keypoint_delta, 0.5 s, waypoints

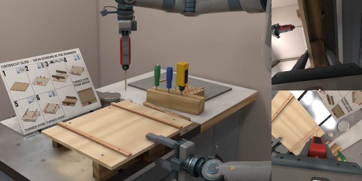R -36 351 1416, 2 100 0, 1 0 100, 42. L 56 581 1102, -74 0 68, 0 100 0, 70. Base. Camera 624, 0 32 95, 100 -1 0

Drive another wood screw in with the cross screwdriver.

R481537480497499510498499490 L501500500499499501499499501 B500500500
